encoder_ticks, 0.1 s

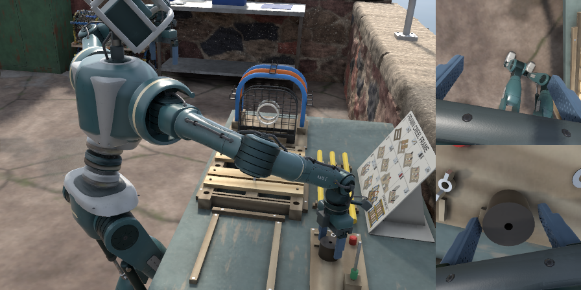R joints 84 85 -111 82 94 -63 15, 358 -576 35, 0 0 -100, -34 -94 0, 74. L joints 115 69 -88 102 -75 113 -128, 400 362 359, 0 -1 -100, 26 -97 1, 110. Torso joints 404. Base. Camera -523 -1183 826, 56 71 -43, 79 -61 2
3003,3017,782,2977,3114,1330,2224,74,3354,2832,1050,3209,1198,3329,587,110,404,0,0,2048

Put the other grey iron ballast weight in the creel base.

2997,3013,780,2973,3117,1340,2223,74,3354,2832,1050,3209,1198,3329,587,110,404,0,0,2048
